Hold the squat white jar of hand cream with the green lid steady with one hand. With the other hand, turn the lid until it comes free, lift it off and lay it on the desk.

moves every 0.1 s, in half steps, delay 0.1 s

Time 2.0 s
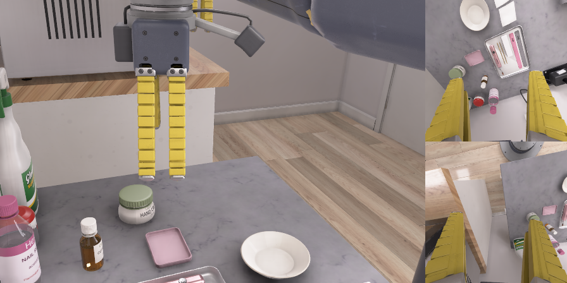C525 R493536467500600500509500400110e540475539 L487554353500600500508500400110e543505288

hold
R497502493500504500500 L505502496500494496500
R492506480500510500500 L512506491501486491500
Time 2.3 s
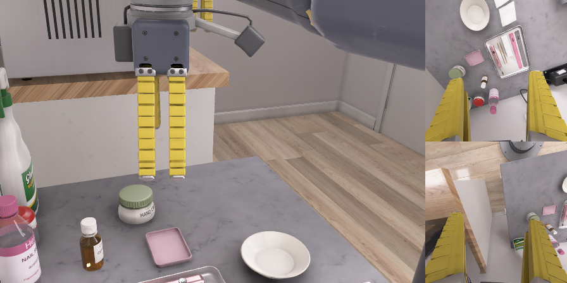C525 R493536467500600500508500400110e540475539 L487554353500600500509500400110e543505288

R485512463500516500500 L519510488502472484500
R480516450500524500500 L525514488506460476500
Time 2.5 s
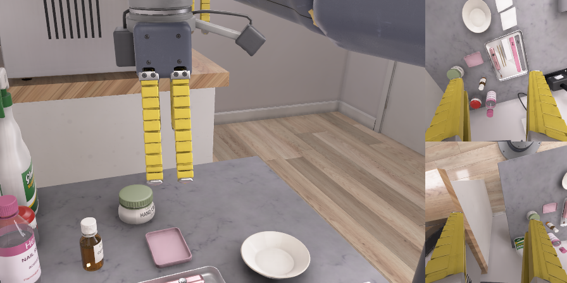C525 R491537464500600500503500400110e539475537 L489555352505600501516500401110e543505287

R474522435500532500500 L530520490511452472500
R468528420500536500500 L532526494513446469500
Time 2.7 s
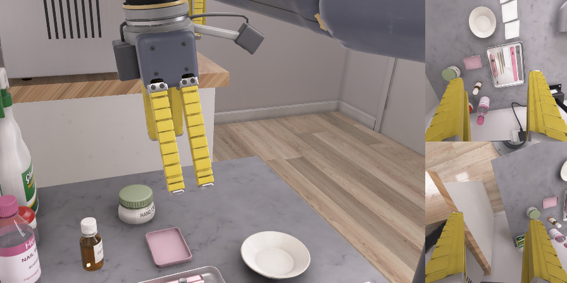C525 R489539458500600500493500400110e536475532 L492557351514599505532500405110e543503286

R467536410500536500500 L530532499518444469500
R465542406501536502500 L526538507521442470500e529532480
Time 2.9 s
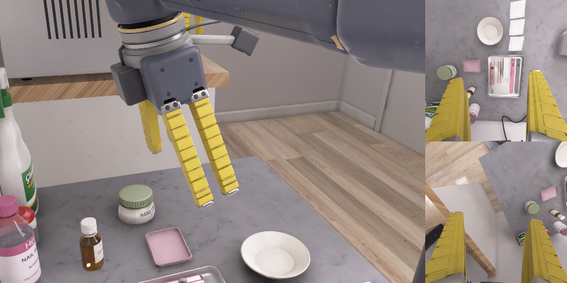C525 R485542449501600500479500402110e532475524 L495560350523596514551500414110e545503285

R465546406499536503500 L520546518524442473500
R463550407499536503500e471534406 L514554529527442476500
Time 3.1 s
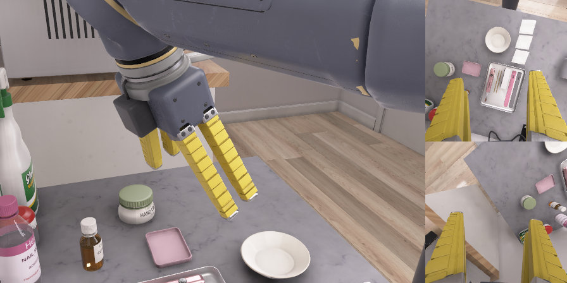C525 R482547439500600501466501406110e527476514 L498564351529592528569500428110e548506282

R465556411498536501500 L504554543529444480500
R468560414498536501500 L497554557530444484500
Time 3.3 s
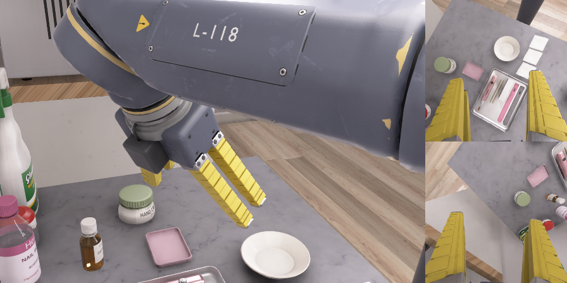C525 R478553428501600500453501412110e524479503 L499571355529585543583500444110e552512281

R468566420501536502500 L487554565534442489500
R471572426501536502500 L480552570536442492500
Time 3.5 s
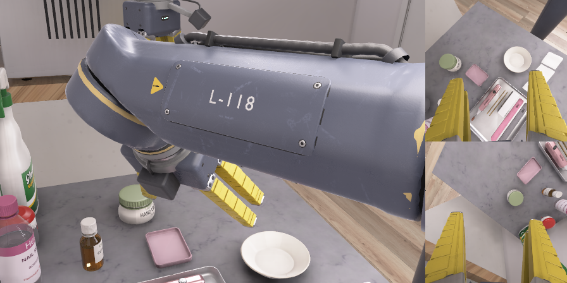C525 R474559419501600500442501419110e522483492 L498576362524578558593499463110e555518280

R474576435499536503500 L472548569535442495500
R480578450499538503500 L465544570536442499500
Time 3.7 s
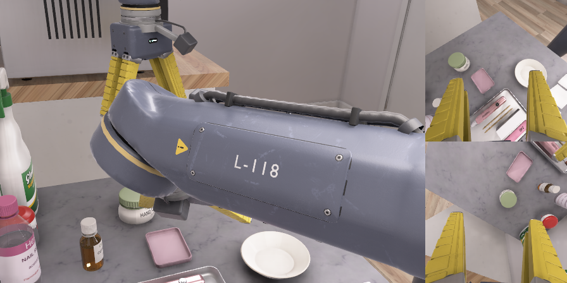C525 R471567411501600501431501427110e521488481 L496582369512569571599499484110e559525280

R485574463499538503500 L460540561538440504500
R489568472499536503500 L455534548536440509500
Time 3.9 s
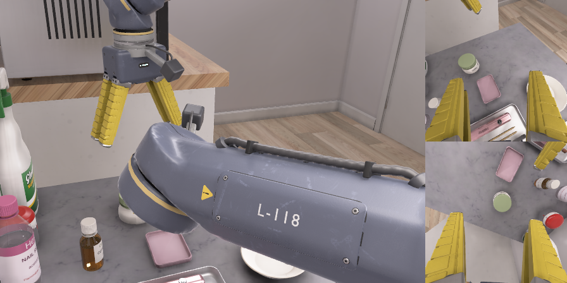C525 R469575406501600500421501438110e521494473 L492587376496559581600499505110e563533281

R493560483499534503500 L453528538532442511500
R496554491501532502500 L455524528531448513500
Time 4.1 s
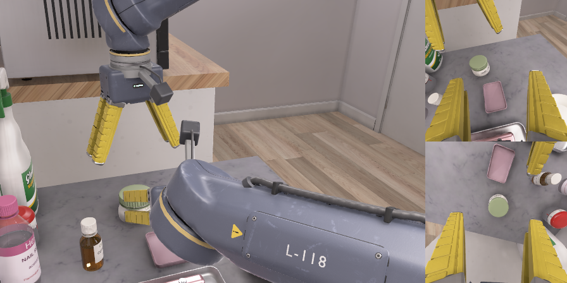C525 R468582404501600500414501449110e522499467 L487590381477548584596499527110e569541283

R497542497501526502500 L464520518525456514500
R499532496498518501500 L475518512517468510500
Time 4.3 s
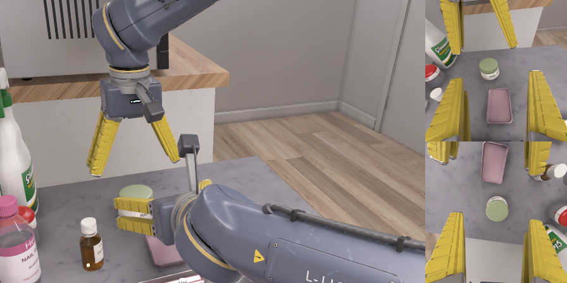C525 R468588403500600501408501460110e523503464 L482593383460538583590499544110e574548286

R500520500498512501500 L485510510509480507500
hold
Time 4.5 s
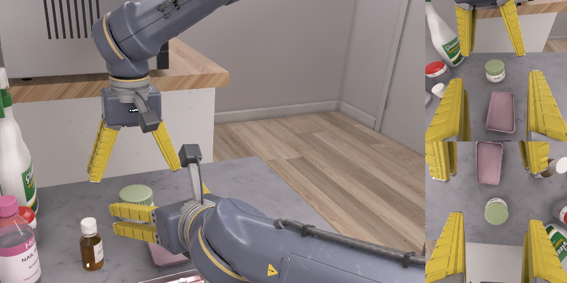C525 R468591403500600500406500465110e524505462 L480595384450532581585499553110e578554288

L499500503
L500500500501500502500
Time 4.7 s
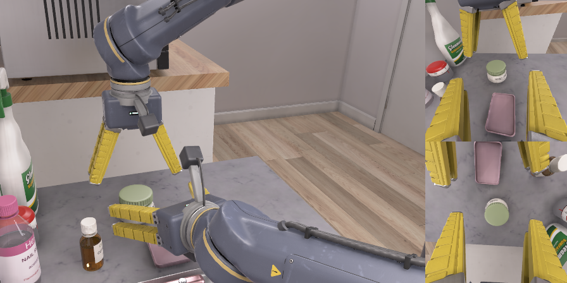C525 R468591403500600500406500467110e524506462 L479595385448531580584499555110e578555289

hold
hold
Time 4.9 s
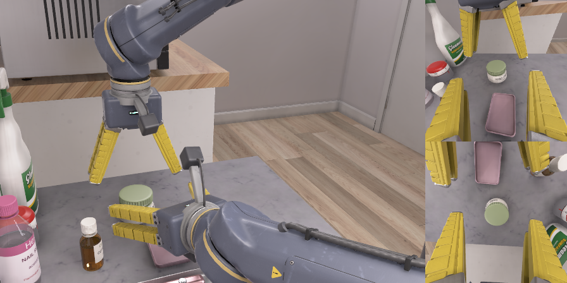C525 R468591403500600500406500467110e524506463 L479595385448531580584500555110e579556289

R499504498500500500470 L499500503500500500480
R499518498 L497508503
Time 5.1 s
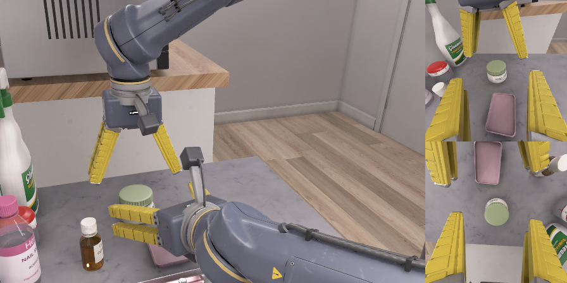C525 R468591403500600500406500467110e524505463 L479595385448531580584500555110e579556290

R499532498 L496514506
R499538498 L496518506
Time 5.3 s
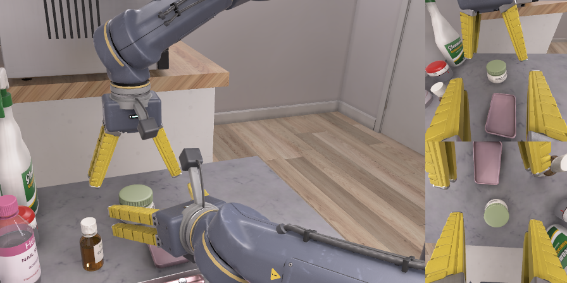C525 R468594403500600500406500467109e525507462 L479596385448531580584500555110e579557290

R501538497 L496516506
R499530498 L495512504
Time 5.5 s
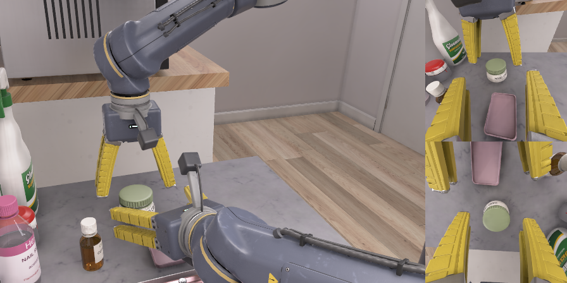C525 R468598402500600500406500467088e526510460 L478598386448531580584500554099e579558292

R500520500 L497508503
R500510500
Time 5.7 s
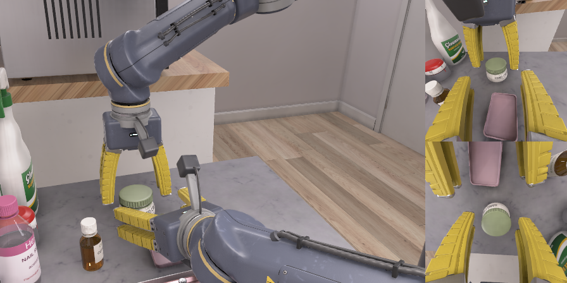C525 R468601402500600500406500467081e527512458 L478599386448531580584500554090e579559293

R500502500 L500502500
hold
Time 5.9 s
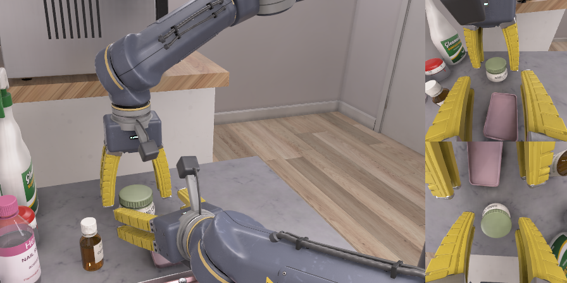C525 R468602402500600500406500467081e527513458 L478599387448531580584500555090e579560294

R500500500500500500460
R500500500500500500460
R500500500500500500460
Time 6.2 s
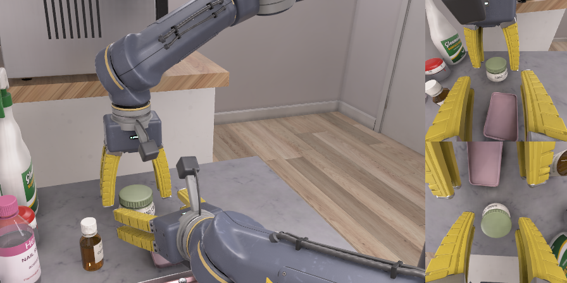C525 R468602402500600500406500466081e527513458 L478599387448531580584500555090e579560294

hold
R500500500500500500461
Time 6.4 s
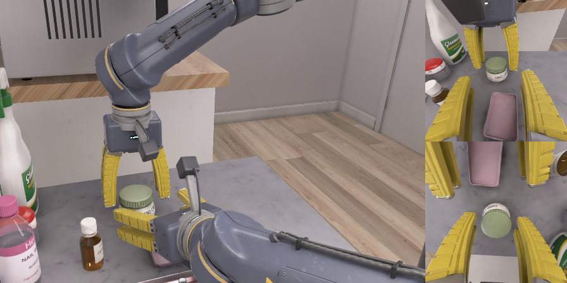C525 R468602402500600500406500466070e527513458 L478599387448531580584500555090e579560294

hold
hold
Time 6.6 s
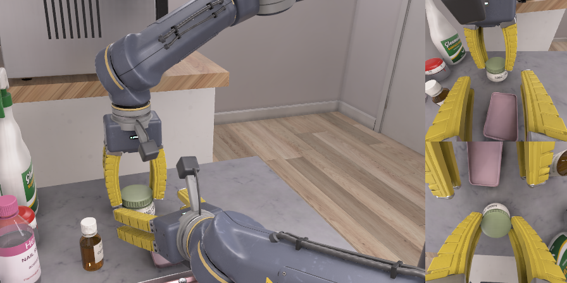C525 R468602402500600500406500466053e527513458 L478599387448531580584500555090e579560294

hold
R500500500 L498500501
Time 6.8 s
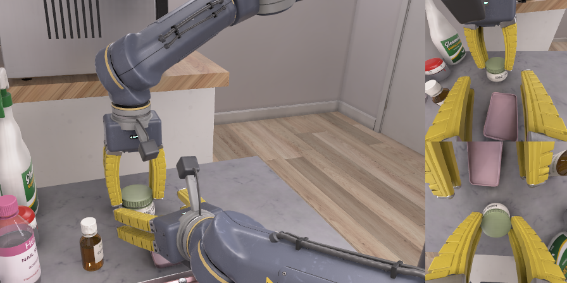C525 R468602402500600500406500466052e527513458 L478599387448531580584500555090e579560294

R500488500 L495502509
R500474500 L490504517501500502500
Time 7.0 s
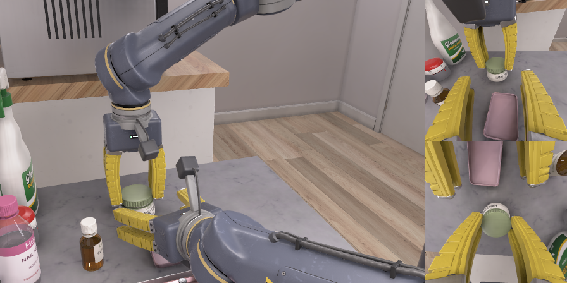C525 R468601402500600500406500466052e527513458 L478599387448531580584500555090e579560294

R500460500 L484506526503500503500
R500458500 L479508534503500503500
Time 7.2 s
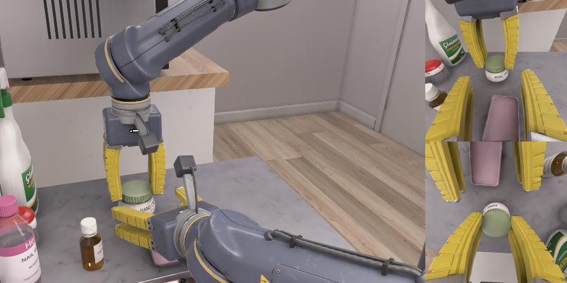C525 R468598402500600500406500467052e526511459 L476600389448530580584500554090e578561296

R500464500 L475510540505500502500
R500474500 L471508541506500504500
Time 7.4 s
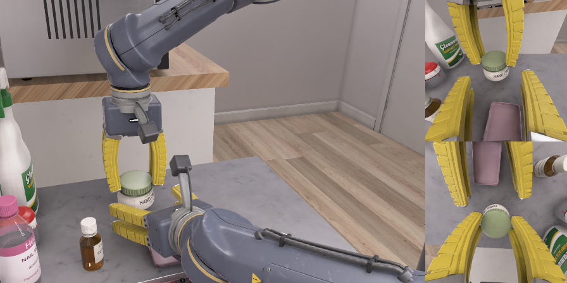C525 R468593402500600500406500466054e525508461 L474601393448528581584500554090e577563300

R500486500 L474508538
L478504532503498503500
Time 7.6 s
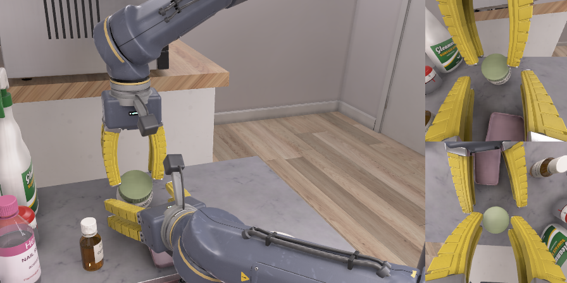C525 R468591402500600500406500467053e524506462 L471602398448525581584500554090e575566306

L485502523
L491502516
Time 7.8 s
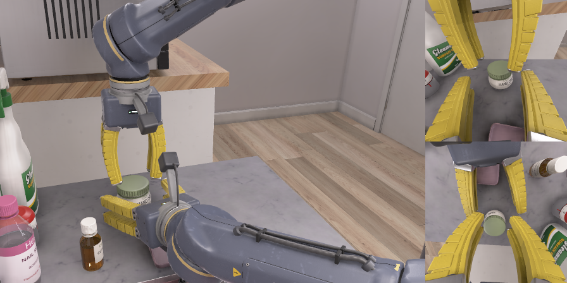C525 R468591402500600500406500467043e524506462 L469602401447524582584500554090e573568311

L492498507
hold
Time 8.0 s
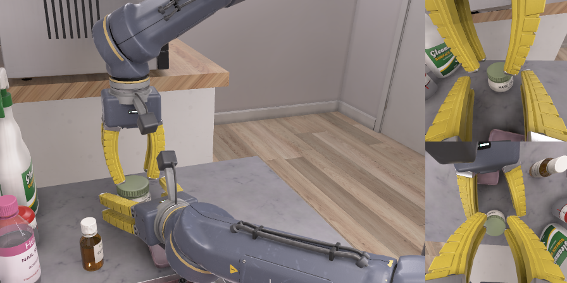C525 R468591402500600500406500467037e524506462 L468602402447524581584500555090e573569313

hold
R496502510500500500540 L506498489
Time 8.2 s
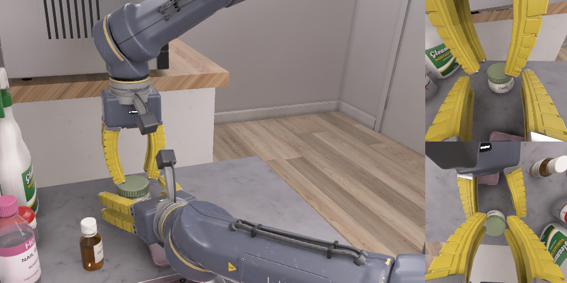C525 R468591402500600500406500466037e524506462 L467602402447524581584500555090e572568313

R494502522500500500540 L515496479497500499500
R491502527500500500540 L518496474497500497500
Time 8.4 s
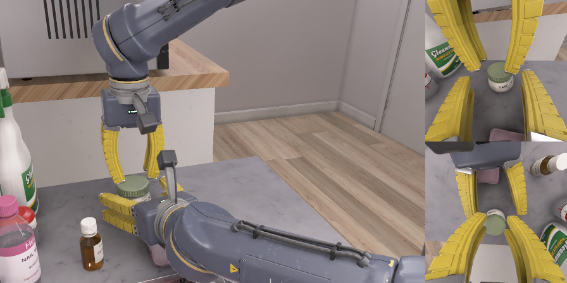C525 R467591404500600500406500466037e524506463 L468602401447524581584500555090e573568312

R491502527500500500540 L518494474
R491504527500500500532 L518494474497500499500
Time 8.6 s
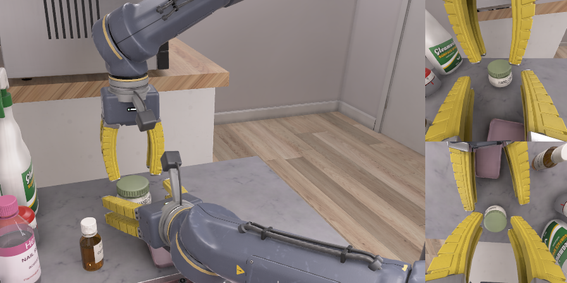C525 R466591407500600500406500466058e524506465 L470601398447526581584500555090e574567308

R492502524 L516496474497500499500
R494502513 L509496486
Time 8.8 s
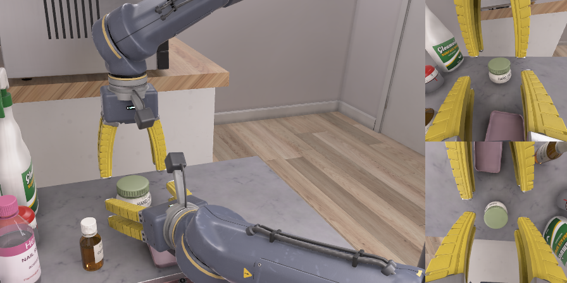C525 R465592410500600500406500466081e524506467 L472601395447527580584500555090e575565304

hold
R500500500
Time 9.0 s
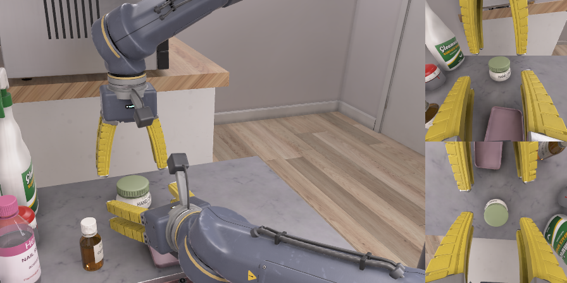C525 R465592411500600500406500466085e524507468 L473600394447527580584500555090e576564302

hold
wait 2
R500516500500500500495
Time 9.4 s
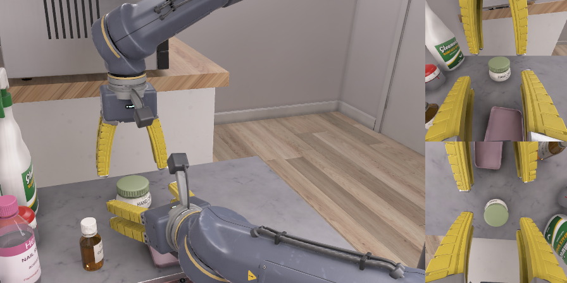C525 R465592411500600500406500466085e524507468 L473600394447527581584500555090e576565302

R500534500
R500540500
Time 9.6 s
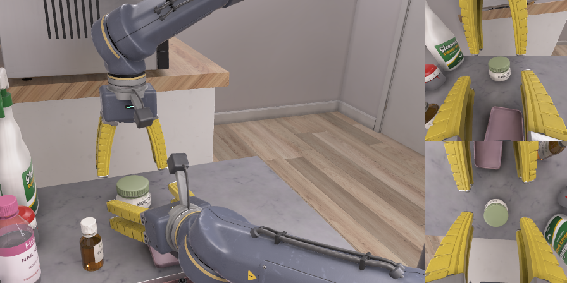C525 R465593411500600500406500466085e524507468 L473600394447527581584500555090e576565302

R500536500
R500528500
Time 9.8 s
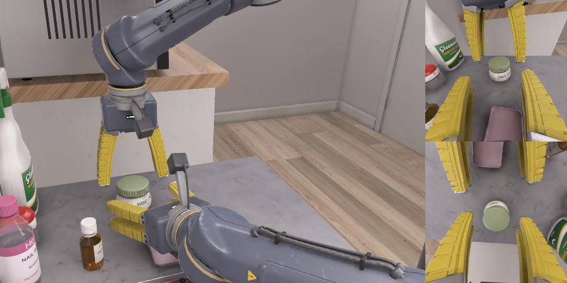C525 R465597411500600500406500466085e525511466 L473600394447527581584500555090e576565302

R500520500
R500508500
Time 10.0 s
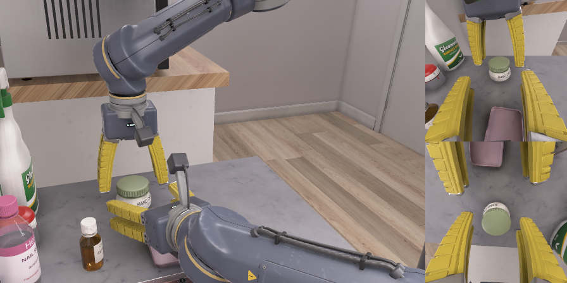C525 R465601411500600500406500466085e526513465 L473600394447527581584500555090e576565302

hold
hold
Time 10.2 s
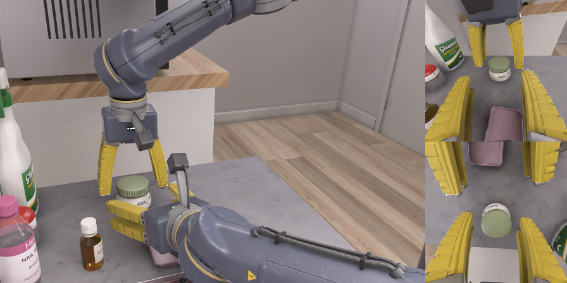C525 R465602411500600500406500466085e526514464 L473600394447527581584500555090e576565302

R500500500500500500460
R500500500500500500460
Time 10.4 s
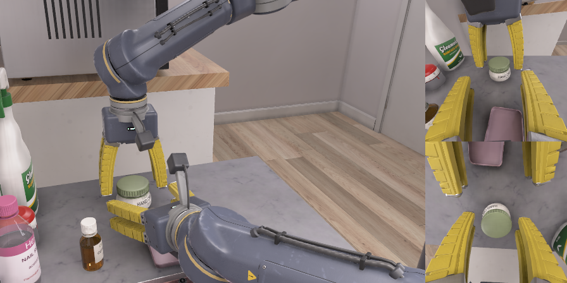C525 R465602411500600500406500466080e526514465 L473600394447527581584500555090e576565302

R500500500500500500462
hold
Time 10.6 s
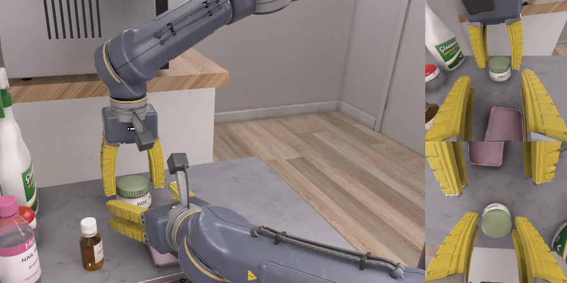C525 R465602411500600500406500466062e526514465 L473600394447527581584500555090e576565302

hold
hold
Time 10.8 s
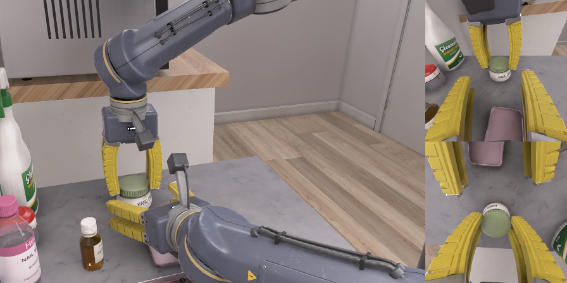C525 R465602411500600500406500466053e526513465 L473600394447527581584500555090e576565302

R500500500
R499490498 L497502503
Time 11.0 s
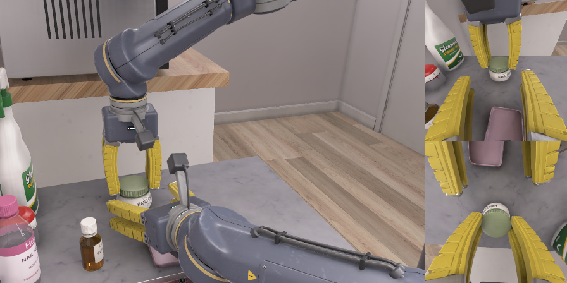C525 R465601411500600500406500466052e526513465 L473600394447527581584500555090e576565302

R501476497 L493504509
R503460490 L491504514
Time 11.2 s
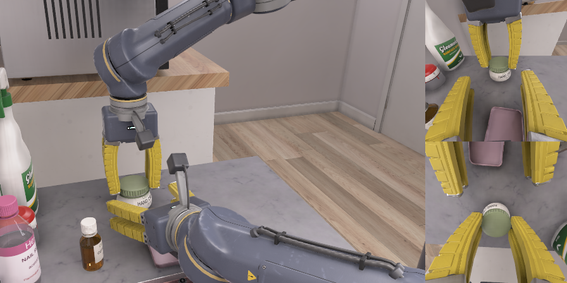C525 R465601411500600500406500466052e526513465 L473601394447527581584500555090e576565303

R506454483 L488506518503500501500
R511462472 L487506520
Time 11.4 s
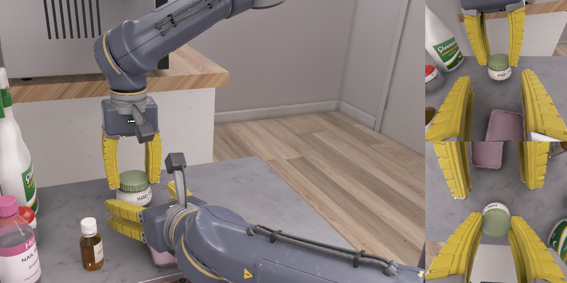C525 R465597410500600500406500466052e525510466 L472601396447527581584500555090e575565304

R511476468 L487504522503500501500
R510488470 L486502519
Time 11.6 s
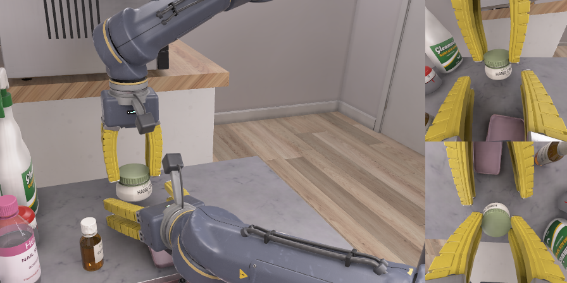C525 R466592407500600500406500466052e524508466 L471602398447526581584500555090e574567308

R506494478 L490502517501500502500
R504498488 L492500512
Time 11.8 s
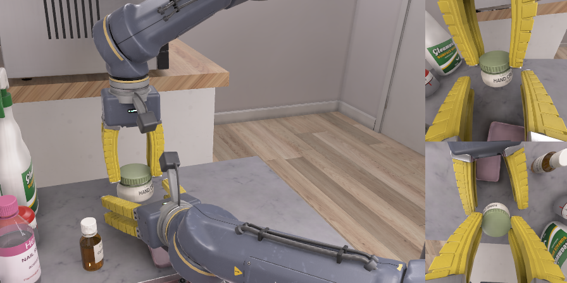C525 R467591404500600500406500466052e524507464 L469602400447525581584500555090e573568310

L495500509
hold
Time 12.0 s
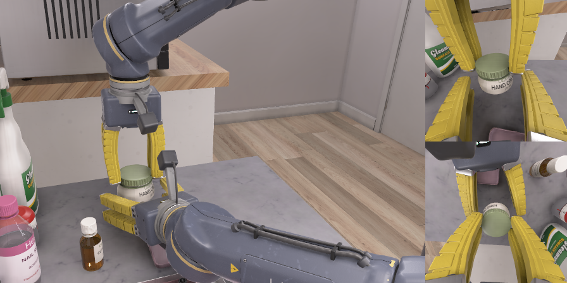C525 R468591402500600500406500466052e524507462 L468602402447524581584500554090e572568312

L499502503
hold
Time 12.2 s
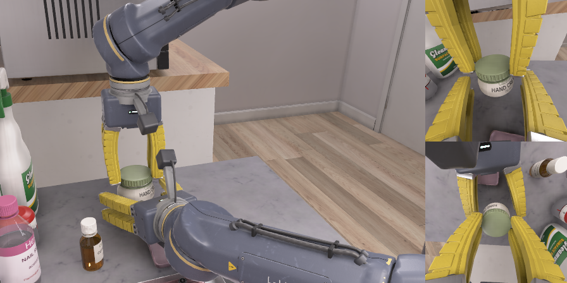C525 R468591402500600500406500466052e524507462 L468602402447524581584500554090e572568312

hold
L500500500500500500460
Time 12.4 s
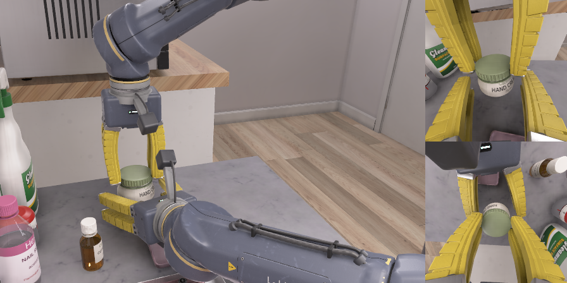C525 R468591402500600500406500466051e524507462 L468602402447524581584500555090e572568313

L500500500500500500460
L500500500500500500460
hold
